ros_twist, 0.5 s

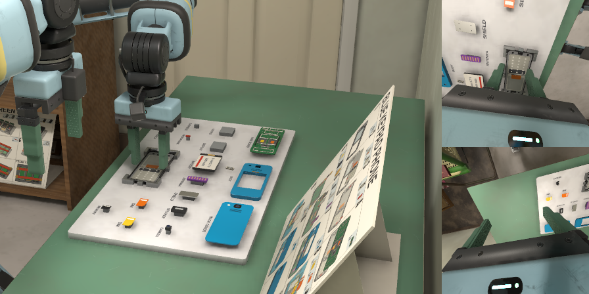R 387 -191 1019, 0 0 -100, 0 100 0, 110. L 408 123 847, 0 0 -100, -100 8 0, 45. Base. Camera 832 -1027 1468, -22 87 -44, 97 25 1

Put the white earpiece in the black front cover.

right_twist: {linear: {x: 0.000, y: 0.000, z: 0.000}, angular: {x: 0.00, y: 0.00, z: 0.00}}
right_gripper: {position: 0.110}
left_twist: {linear: {x: 0.095, y: 0.046, z: 0.011}, angular: {x: 0.00, y: 0.00, z: -1.12}}
left_gripper: {position: 0.016}
cmd_vel: {linear: {x: 0.000, y: 0.000}, angular: {z: 0.000}}
